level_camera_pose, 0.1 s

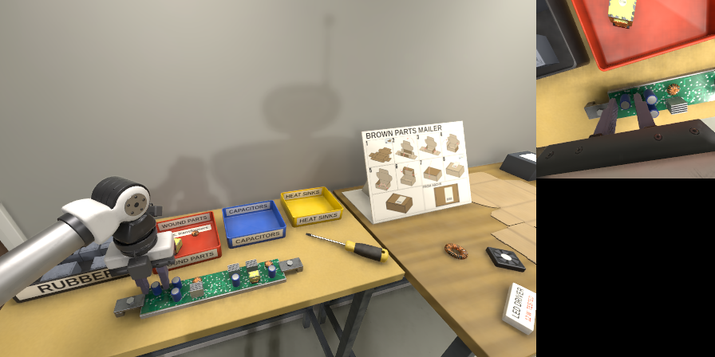R -240 449 314, 0 100 0, 96 0 27, 29. Base. Camera 1339, 0 51 86, 100 0 0
R440612328500600500596500527029 B500500500

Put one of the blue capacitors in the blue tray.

R440613328500600500596500528029
